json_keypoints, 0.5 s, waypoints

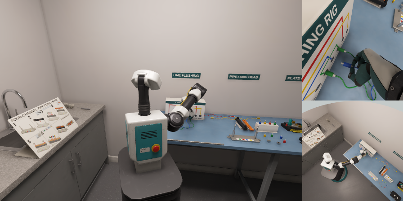R 522 -542 57, 42 20 -88, -41 -83 -39, 0, tips 18 36 106, 19 53 108, 7 44 67, -10 42 59, -21 41 54. Base. Camera -718 154 746, 91 -24 -34, -26 -97 0
{"arm": {"points": [470.6, -566.9, 162.5, 525.7, -534.1, 60.6, 517.5, -550.6, 52.8], "thumb": [17.6, 36.1, 106.2], "index": [19.4, 53.3, 108.1], "middle": [6.6, 44.3, 66.6], "ring": [-9.8, 42.2, 59.1], "little": [-21.4, 40.8, 53.6]}, "base": [0.0, 0.0, 0.000]}

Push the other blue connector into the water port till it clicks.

{"arm": {"points": [476.2, -568.0, 145.4, 531.7, -535.0, 43.7, 523.3, -551.8, 35.7], "thumb": [17.9, 39.7, 104.1], "index": [19.8, 50.7, 106.4], "middle": [6.6, 44.4, 67.1], "ring": [-10.2, 41.6, 59.8], "little": [-21.1, 40.3, 54.2]}, "base": [0.2, 0.0, 0.000]}
